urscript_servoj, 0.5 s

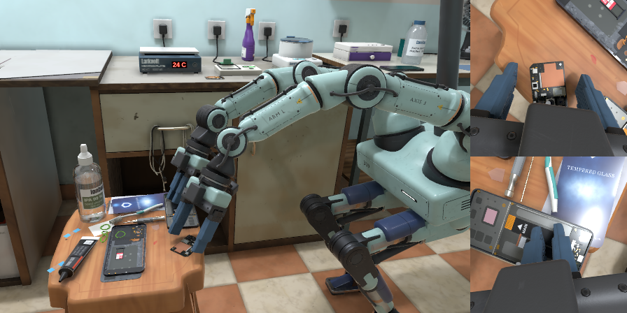R joints -12 65 6 39 -24 38 -12, 635 1 512, 46 25 -85, 50 -87 2, 13. L joints -22 60 -34 53 -21 34 52, 627 184 516, 47 27 -84, 50 -87 0, 73. Torso joints 23. Camera 693 821 984, -23 -89 -40, -97 23 4
servoj([-0.2174, 1.1415, 0.1022, 0.6835, -0.4246, 0.6569, -0.2150]) # right
rq_move(218) # right
servoj([-0.3871, 1.0474, -0.5880, 0.9190, -0.3644, 0.5938, 0.9049]) # left
rq_move(57) # left
set_torso([0.023])

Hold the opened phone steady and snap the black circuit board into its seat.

servoj([-0.2157, 1.1529, 0.1029, 0.6734, -0.4243, 0.6606, -0.2187]) # right
servoj([-0.3704, 1.2100, -0.6659, 0.6366, -0.3051, 0.8496, 1.1413]) # left
